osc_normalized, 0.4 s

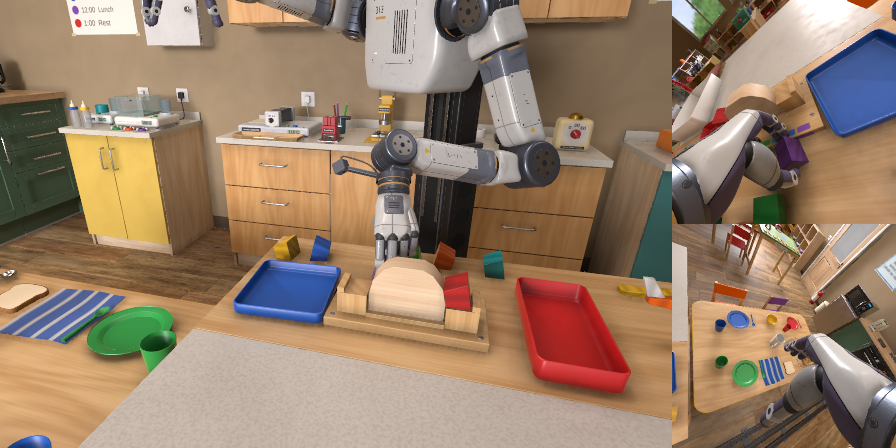R 625 7 458, 0 0 -100, 100 0 0, 96, tips 15 -12 123, 21 106 124, 4 106 125, -13 107 122, -28 104 102. L 406 342 32, 1 0 -100, -58 -81 0, 52, tips 15 -13 124, 24 -80 126, 6 -81 125, -10 -40 66, -21 -39 59. Base. Camera 846 866 400, -50 -78 -38, -84 54 0

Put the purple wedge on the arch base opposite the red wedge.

[0.000, 0.000, 0.000, 0.000, 0.000, 0.000, -1.00, 0.000, 0.000, 0.000, 0.000, 0.000, 0.000, 0.000, 0.000, 0.000, 0.000, 0.000, 0.000, 0.000, 0.000, 0.000, 0.000, 0.000, 0.000, 0.008, 0.012, 0.000, -0.17, 0.002, 0.015, -0.002, 0.000, -0.013, 0.000, 0.000, -0.011, 0.000, 0.000, 0.000, 0.000, 0.000, 0.000, 0.000, 0.000, 0.000, 0.000]
